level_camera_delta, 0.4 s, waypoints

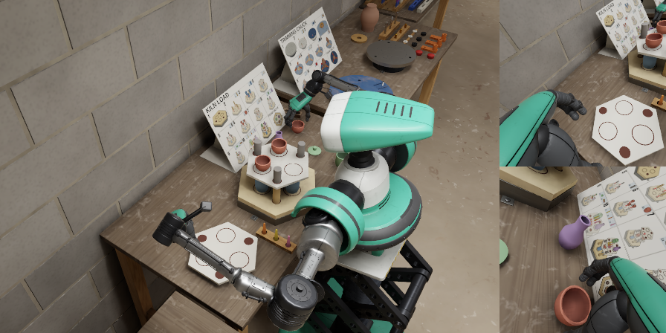R 205 1268 1640, 1 100 0, -90 1 -43, 74, tips 15 1 125, 23 90 125, 6 91 125, -10 40 66, -21 39 59. L -170 1027 815, 32 94 13, 43 -2 -90, 72, tips 15 -3 124, 24 -90 125, 6 -90 125, -10 -40 66, -21 -39 60. Base. Camera 1322, -1 68 73, 100 1 0

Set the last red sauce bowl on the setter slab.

R501520500500500500484t500509499i500490500m500492500r500500499l500500500 L500500500500500500501t500500500i500501500m500501500r500500500l500500500 B500500500
